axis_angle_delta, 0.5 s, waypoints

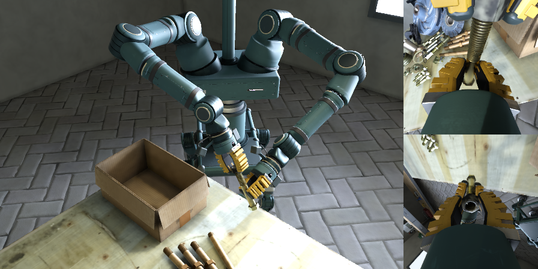R 633 -32 198, 32 38 -87, -58 -64 -50, 28. L 659 5 121, 59 -69 -41, -79 -40 -47, 16. Camera 1517 -141 933, -82 1 -57, 3 100 -3

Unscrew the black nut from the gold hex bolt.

right position: 0.0 0.1 0.0; rotation: -0.36 -0.37 0.85 4.4; gripper: 4.4
left position: 0.0 0.0 0.1; gripper: 0.7
